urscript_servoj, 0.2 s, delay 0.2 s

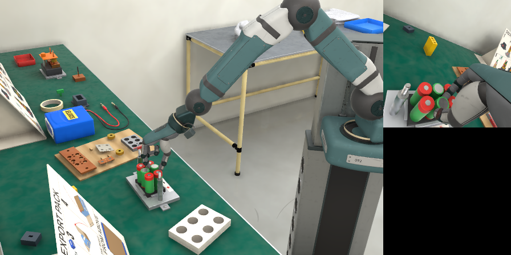R joints 80 38 104 -2 12, 186 -602 84, 13 -4 -99, 1 -100 5, 11, tips 15 28 124, 15 64 125, 7 45 62. Torso joints 657. Base. Camera 1190 -342 776, -87 -13 -48, -15 99 1
servoj([1.4000, 0.6547, 1.8134, -0.0295, 0.2060])
rq_move(226)
set_thumb([0.015, 0.028, 0.124])
set_index([0.015, 0.064, 0.125])
set_middle([0.007, 0.045, 0.062])
set_torso([0.657])
set_base([0.000, 0.000, 0.0000])

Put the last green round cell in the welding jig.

servoj([1.4003, 0.6536, 1.8136, -0.0292, 0.2056])
rq_move(216)
set_thumb([0.015, 0.025, 0.124])
set_index([0.015, 0.067, 0.126])
set_middle([0.007, 0.045, 0.063])
set_base([0.000, 0.000, 0.0005])
